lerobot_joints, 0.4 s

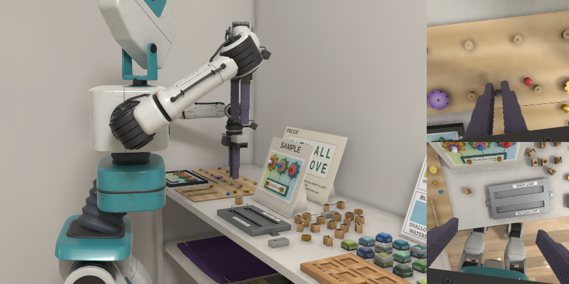R joints 122 6 -83 82 -59 103 -99, 371 31 304, 0 0 -100, 0 -100 0, 128. L joints 70 72 -70 101 84 -92 47, 436 407 37, 1 0 -100, 32 -95 0, 13. Torso joints 298. Base. Camera 59 -1370 448, 16 98 -15, 99 -16 0
{"right_j1.pos": 122.4, "right_j2.pos": 5.9, "right_j3.pos": -83.4, "right_j4.pos": 81.7, "right_j5.pos": -58.7, "right_j6.pos": 103.1, "right_j7.pos": -98.6, "right_grip.pos": 100, "left_j1.pos": 70.4, "left_j2.pos": 71.8, "left_j3.pos": -69.8, "left_j4.pos": 101.0, "left_j5.pos": 84.1, "left_j6.pos": -92.3, "left_j7.pos": 46.6, "left_grip.pos": 10, "t1.pos": 297.7, "forward.pos": 0.0, "left.pos": 0.0, "turn_left.pos": 0.0}

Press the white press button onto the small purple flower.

{"right_j1.pos": 122.4, "right_j2.pos": 5.9, "right_j3.pos": -83.4, "right_j4.pos": 81.6, "right_j5.pos": -58.7, "right_j6.pos": 103.1, "right_j7.pos": -98.6, "right_grip.pos": 100, "left_j1.pos": 68.2, "left_j2.pos": 83.3, "left_j3.pos": -68.3, "left_j4.pos": 104.7, "left_j5.pos": 87.7, "left_j6.pos": -90.7, "left_j7.pos": 55.1, "left_grip.pos": 0, "t1.pos": 297.7, "forward.pos": -0.2, "left.pos": 0.0, "turn_left.pos": 0.0}
